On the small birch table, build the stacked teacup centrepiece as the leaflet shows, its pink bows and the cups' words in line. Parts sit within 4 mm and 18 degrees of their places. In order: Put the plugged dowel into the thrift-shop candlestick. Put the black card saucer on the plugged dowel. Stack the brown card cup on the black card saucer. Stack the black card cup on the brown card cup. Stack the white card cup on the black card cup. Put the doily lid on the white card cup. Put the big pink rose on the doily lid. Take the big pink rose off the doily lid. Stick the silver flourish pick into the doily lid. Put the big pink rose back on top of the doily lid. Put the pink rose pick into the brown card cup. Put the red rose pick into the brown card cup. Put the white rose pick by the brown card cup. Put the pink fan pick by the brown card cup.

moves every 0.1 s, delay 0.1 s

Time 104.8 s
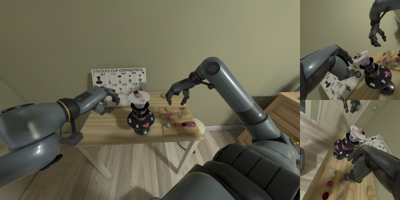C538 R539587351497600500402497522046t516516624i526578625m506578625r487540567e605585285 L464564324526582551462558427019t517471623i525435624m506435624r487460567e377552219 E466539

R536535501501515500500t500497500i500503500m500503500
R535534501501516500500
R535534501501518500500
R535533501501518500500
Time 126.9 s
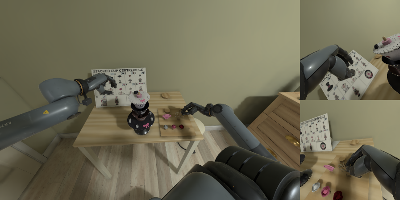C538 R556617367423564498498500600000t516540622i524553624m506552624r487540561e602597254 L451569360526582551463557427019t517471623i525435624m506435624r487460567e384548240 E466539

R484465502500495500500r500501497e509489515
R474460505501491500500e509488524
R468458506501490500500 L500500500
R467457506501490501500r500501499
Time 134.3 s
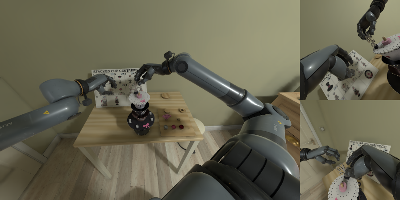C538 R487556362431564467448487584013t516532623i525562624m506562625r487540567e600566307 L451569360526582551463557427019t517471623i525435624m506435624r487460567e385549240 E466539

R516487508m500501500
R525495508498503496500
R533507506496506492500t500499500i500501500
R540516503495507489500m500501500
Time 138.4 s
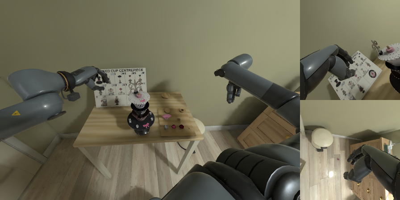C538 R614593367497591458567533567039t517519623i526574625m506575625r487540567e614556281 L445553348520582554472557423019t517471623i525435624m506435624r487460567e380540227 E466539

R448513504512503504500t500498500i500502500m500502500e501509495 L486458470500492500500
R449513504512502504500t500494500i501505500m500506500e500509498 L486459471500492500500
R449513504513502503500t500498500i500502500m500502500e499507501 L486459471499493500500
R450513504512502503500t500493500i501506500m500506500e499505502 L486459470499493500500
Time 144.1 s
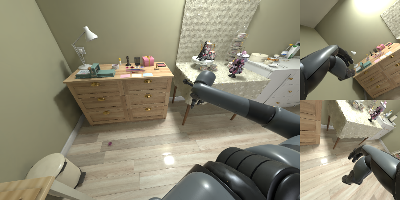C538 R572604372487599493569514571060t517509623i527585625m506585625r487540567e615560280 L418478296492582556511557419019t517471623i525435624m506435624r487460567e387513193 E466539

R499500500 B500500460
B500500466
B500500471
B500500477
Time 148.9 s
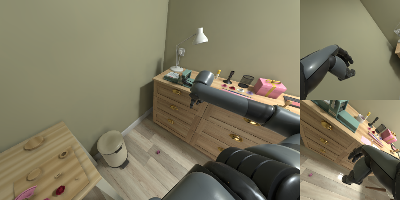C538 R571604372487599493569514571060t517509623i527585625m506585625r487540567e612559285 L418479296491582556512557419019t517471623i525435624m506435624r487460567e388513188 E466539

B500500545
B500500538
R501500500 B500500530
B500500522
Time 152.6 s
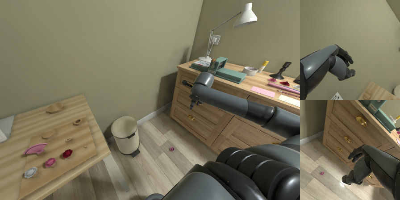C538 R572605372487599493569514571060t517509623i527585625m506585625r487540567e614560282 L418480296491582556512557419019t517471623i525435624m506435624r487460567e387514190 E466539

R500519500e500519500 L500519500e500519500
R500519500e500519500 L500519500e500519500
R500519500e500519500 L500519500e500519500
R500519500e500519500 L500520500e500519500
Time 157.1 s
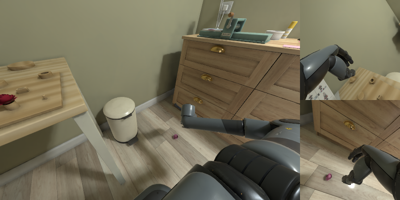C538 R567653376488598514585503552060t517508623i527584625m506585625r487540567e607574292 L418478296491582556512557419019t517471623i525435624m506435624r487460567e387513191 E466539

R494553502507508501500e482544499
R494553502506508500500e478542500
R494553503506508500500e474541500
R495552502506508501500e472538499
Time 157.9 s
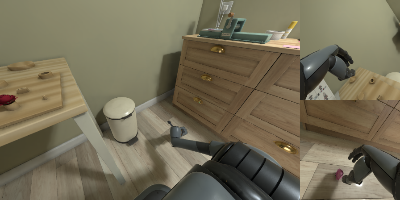C538 R562697378492594532595497531059t517509623i527584625m506584625r487540567e585606293 L418479296491582556512557419019t517471623i525435624m506435624r487460567e387513191 E466539

R499510500
hold
hold
hold
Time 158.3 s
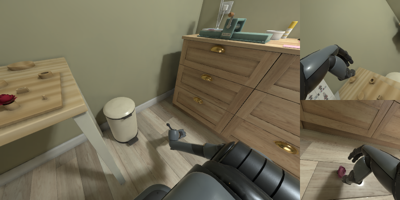C538 R562701379493594534596496529059t517509623i527584625m506584625r487540567e583607293 L418479296491582556512557419019t517471623i525435624m506435624r487460567e387513191 E466539

R500504501
R500509502
R501515503
R501520504
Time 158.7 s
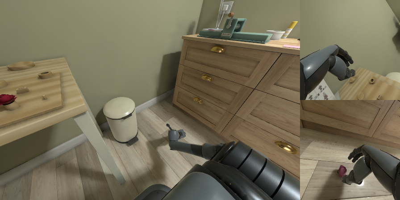C538 R562705380493594534596496529059t517509623i527584625m506584625r487540567e580609294 L418479296491582556512557419019t517471623i525435624m506435624r487460567e387513191 E466539

R500521506
R500520506
R499516505
R499513504
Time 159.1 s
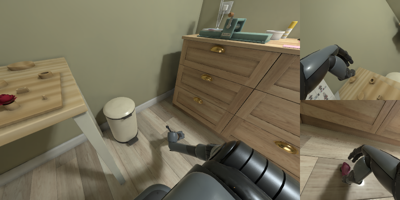C538 R562713382493594534596496529059t517509623i527584625m506584625r487540567e571613296 L418479296491582556512557419019t517471623i525435624m506435624r487460567e387513191 E466539

R500509503
R500505502
R499502501
hold
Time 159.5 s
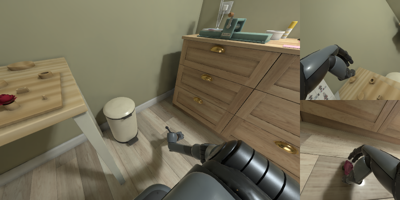C538 R561716383493594534596496529059t517509623i527584625m506584625r487540567e567614297 L418479296491582556512557419019t517471623i525435624m506435624r487460567e387513191 E466539

hold
Rt500503500i500497500m500497500
Rt500506500i500495500m500495500
Ri500495500m500495500
Rt500505500i500495500m500495500
Rt500504500i500495500m500495500
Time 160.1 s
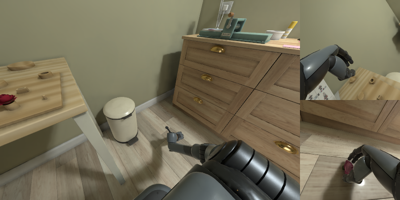C538 R561716383493594534596496529049t517514623i527580625m506579625r487540567e567614297 L418479296491582556512557419019t517471623i525435624m506435624r487460567e387513191 E466539

Rt500504500i500495500m500495500
Rt500499500i500495500m500498500
Ri500495500m500500499
Rt500502500i500499500m500498499
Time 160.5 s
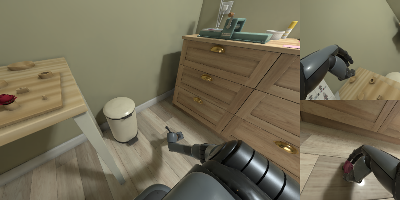C538 R561716383493594534596496529044t517515623i526574625m506576625r487540567e567614297 L418479296491582556512557419019t517471623i525435624m506435624r487460567e387513191 E466539

Rt501510499i500498499m500495499r500500498
Rt501517498i500496499m500493499r500500497
Rt501517497i500494499m500492498
Rt501516497i499493499m500491498r500500497
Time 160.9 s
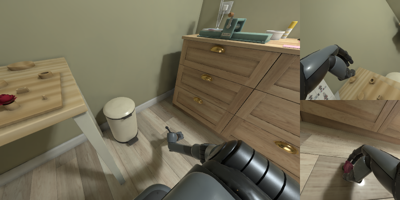C538 R561716383493594534596496529040t517518623i526574624m506575624r487541565e567614297 L418479296491582556512557419019t517471623i525435624m506435624r487460567e387513191 E466539

Ri499492499m500490498r500500497
hold
Rr500500497
hold
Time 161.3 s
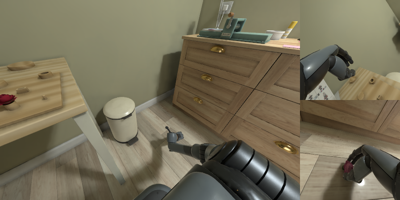C538 R561716383493594534596496529039t517518623i526573625m506574625r487541561e567614297 L418479296491582556512557419019t517471623i525435624m506435624r487460567e387513191 E466539

R500499500
R500496500r500501497
R500491500
R500483500
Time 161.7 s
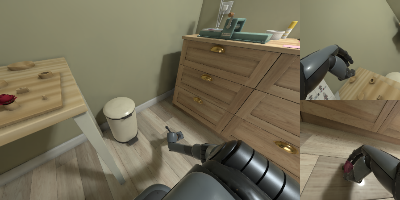C538 R561714383493594534596496529039t517518623i526573625m506574625r487541558e569613297 L418479296491582556512557419019t517471623i525435624m506435624r487460567e387513191 E466539

R498475501499499499500
R493468504498494497500r500501499e524486502
R487463506498489495500e523483506
R484460507497487493500
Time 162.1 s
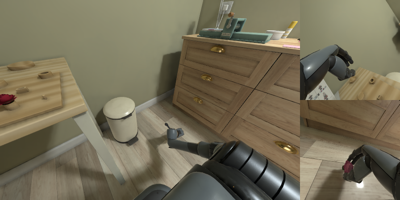C538 R558701384495595532593493537039t517518623i526573625m506574625r486542556e579608297 L418478296491582556512557419019t517471623i525435624m506435624r487460567e387513191 E466539

R482458508496485492500
R481457508496484492500
R480457508496484492500e513480512
R480458509496485492500e510479514
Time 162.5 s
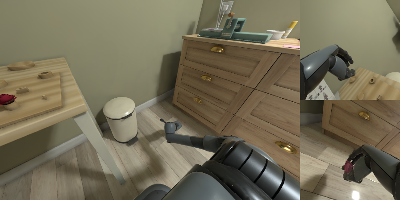C538 R550682387500597526580485558039t517518623i526573625m506574625r486542556e586599301 L418478296491582556512557419019t517471623i525435624m506435624r487460567e387513191 E466539

R481458509496485492500e508480513
R481458508496485492500e507479512
R480457509496484492500e506479513
R481457508496484492500e505479513
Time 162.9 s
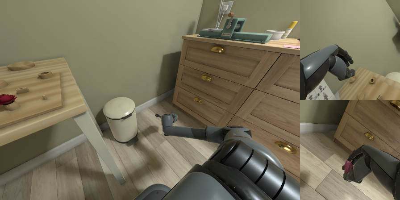C538 R542663391507598521562479576039t517518623i526573625m506574625r486542556e589590306 L418479296491582556512557419019t517471623i525435624m506435624r487460567e387513191 E466539

R481457508496485492500e503479513
R481457508496485492500e501479513
R480458508496484492500e500479513
R481458508496485492500e499479512
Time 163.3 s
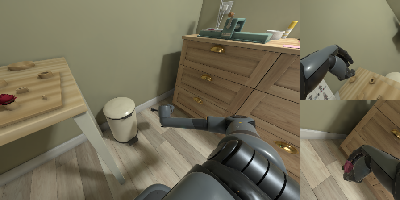C538 R534644394515597518539478589039t517518623i526573625m506574625r486542556e590581312 L418478296491582556512557419019t517471623i525435624m506435624r487460567e387513191 E466539

R481458508496485492500e498479512
R481457508496484492500
R481457508496485492500
R480456508497485492500
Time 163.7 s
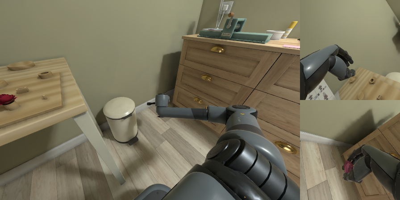C538 R526625397523596517514480597039t517518623i526573625m506574625r486542556e589572317 L418479296491582556512557419019t517471623i525435624m506435624r487460567e387513191 E466539

R480457508496484492500
R481457507496484492500
R481458507496485492500t500516497m500491497
R481457508496485492500e489483512
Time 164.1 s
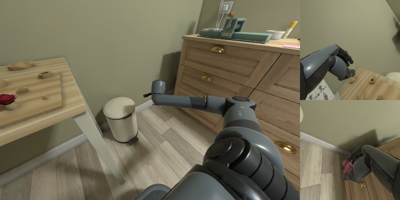C538 R518606401531593518489485598039t517518623i526573625m506574625r486542556e585566322 L418478296491582556512557419019t517471623i525435624m506435624r487460567e387513191 E466539

R481458508496485493500
R482459507497485493500
R483463506497486493500
R488472504498490495500
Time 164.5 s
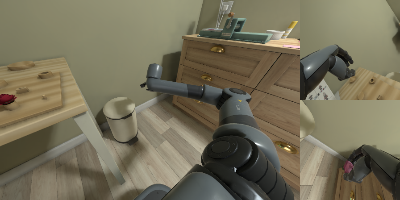C538 R510588404538590521466493594039t516518623i526572625m506574624r486542556e579560327 L418478296491582556512557419019t517471623i525435624m506435624r487460567e387513191 E466539

R492483503499494497500
R496493502
R499498500500499500500
hold
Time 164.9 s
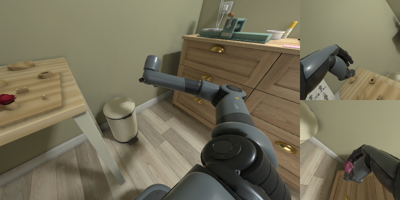C538 R508583404539589522460495592039t516518623i526572625m506574624r486542556e577559328 L418478296491582556512557419019t517471623i525435624m506435624r487460567e387513191 E466539

hold
hold
R500498500 L500498500
R500495500e500494500 L500495500e500495500
R500492500e500490500 L500492500e500491499
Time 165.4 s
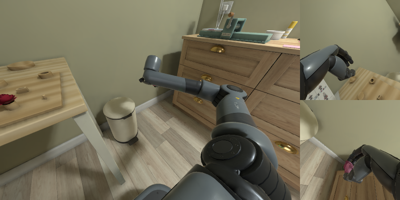C538 R508583404539589522460495591039t516518623i526572625m506574624r486542556e578558328 L418478296491582556512557419019t517471623i525435624m506435624r487460567e387513191 E466539

R500489500e500488500 L500489500e500488499
R500486500e499486500 L500486500e500486499
R500483500e499482500 L501483500e500483499
R500480500e500480500 L501480499e500480500
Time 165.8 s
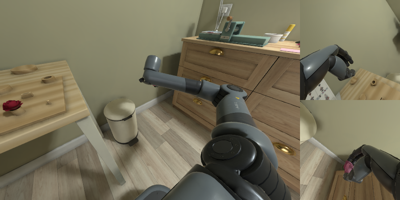C538 R508583404539589522460495592039t516518623i526572625m506574624r486542556e577558328 L418478296491582556512557419019t517471623i525435624m506435624r487460567e387512191 E466539

R500477500e499478500 L500477499e500479501
R500474500e499478501 L500475500e500478503
R500474500e499478501 L500475500e500478503
R500478500e499479500 L500478500e500479501
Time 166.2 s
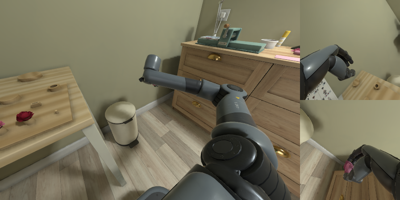C538 R508582405539589522460495591039t516518623i526572625m506574624r486542556e577557328 L418477296491582556512557419019t517471623i525435624m506435624r487460567e387512192 E466539

R500480500e500480500 L500479500e500479500
R500480500e500479500 L500480500e500479499
R500478500e500478500 L500478500e500478500
R500478499e500478500 L500478500e500479500
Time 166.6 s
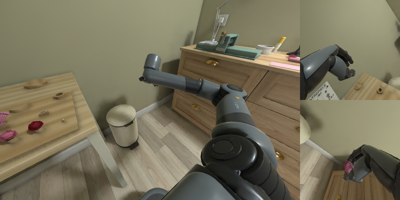C538 R508582405539589522460495592039t516518623i526572625m506574624r486542556e577557328 L418477296491582556512557419019t517471623i525435624m506435624r487460567e387512192 E466539

R500480499e500479500 L500480500e500480499
R500479500e499479500 L500480500e500480500
R500480500e499480500 L500480499e500480500
R500479500e499480500 L500478499e500479500
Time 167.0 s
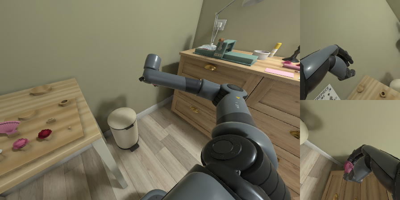C538 R508582405539589522460495592039t516518623i526572625m506574624r486542556e577557328 L418477296491582556512557419019t517471623i525435624m506435624r487460567e387512192 E466539

R500479500e500479500 L500479500e500479499
R500478500e500478500 L500479500e500479500
R500479500e500479500 L500479500e500479500
R500480500e500480500 L500480500e500480499
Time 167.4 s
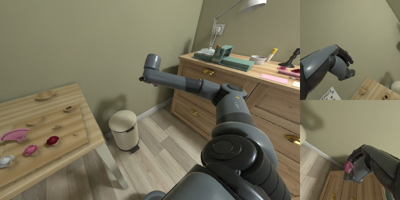C538 R508582405539589522460495592039t516518623i526572625m506574624r486542556e577557328 L418477296491582556512557419019t517471623i525435624m506435624r487460567e387512192 E466539

R500481500e500480500 L500481500e500480499
R500479500t502516498i500494499e500479500 L500479500e500479500
R500479500e500479500 L500479500e500479500
R500478500e500479500 L500479500e500479501
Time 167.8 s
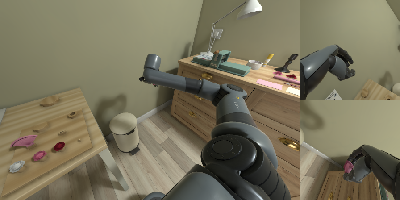C538 R508582405539589522460495592039t517518623i526572625m506574624r486542556e577557328 L418477296491582556512557419019t517471623i525435624m506435624r487460567e387512192 E466539

R500479500e500479500 L500479500e500479500
R500478500e500479500 L500478499e500479500
R500480499e500479500 L500479499e500479499
R500479499e500479500 L500479500e500479500
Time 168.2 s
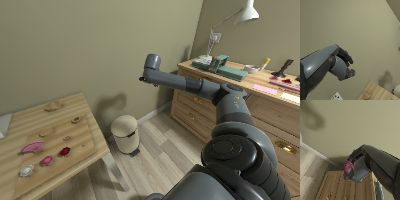C538 R508582405539589522460495592039t517518624i526572625m506574624r486542556e577557328 L418477296491582556512557419019t517471623i525435624m506435624r487460567e387512192 E466539

R500479500e500479500 L500479500e500479501
R500478500e499479500 L501478500e500479501
R500479500e500479500 L500479500e500479500
R500479500e500479500 L500480500e500479499
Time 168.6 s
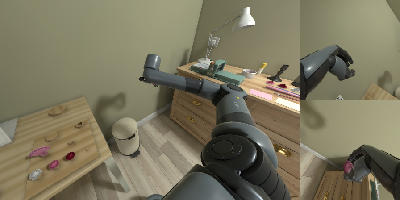C538 R508582404539589522460495592039t517518624i526572625m506574624r486542556e577557328 L418477296491582556512557419019t517471623i525435624m506435624r487460567e387512192 E466539

R500478500e500478500 L500479500e500479499
R500479500e500479500 L500479500e500479499
R500480500e500480500 L500480499e500480499
R500480500e500480500 L500480500e500480500
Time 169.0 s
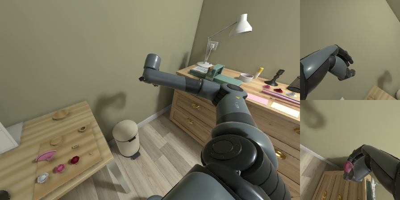C538 R508582405539589522460495592039t517518624i526572625m506574624r486542556e577557328 L418477296491582556512557419019t517471623i525435624m506435624r487460567e387512192 E466539

R500480500e500480500 L500479500e500480501
R500479500e500480500 L500479500e500480500
R500479500e500480500 L500480500e500480499
R500480499t500516497i500494499e500480500 L500481499e500480499
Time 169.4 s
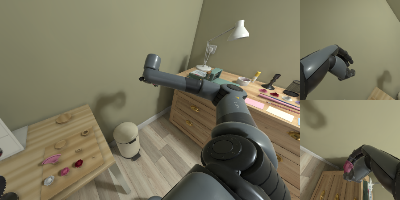C538 R508582405539589522460495591039t517518624i526572625m506574624r486542556e577557328 L418477296491582556512557419019t517471623i525435624m506435624r487460567e387512192 E466539

R500482500e500480500 L500482499e500480498
R500485500e501480500 L500484500e500481497
R500488500e500484500 L500488500e500485497
R500491500e500490500 L500491500e500490499
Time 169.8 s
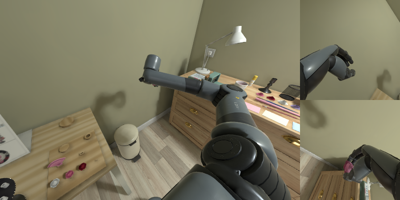C538 R508583405539589522460495592039t517518624i526572625m506574624r486542556e577558328 L418478296491582556512557419019t517471623i525435624m506435624r487460567e387513191 E466539

R500495500e500495500 L500494500e500495501
Le500498501
hold
hold
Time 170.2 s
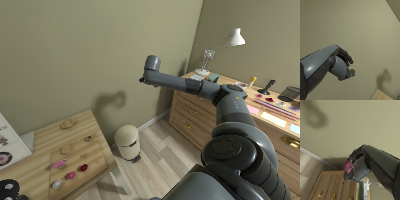C538 R508584405539589522460495592039t517518624i526572625m506574624r486542556e577559328 L418479296491582556512557419019t517471623i525435624m506435624r487460567e387513191 E466539

B500500503
B500500511
B500500524
R499499499 B500500537
R498499499 L498500498 B500500547
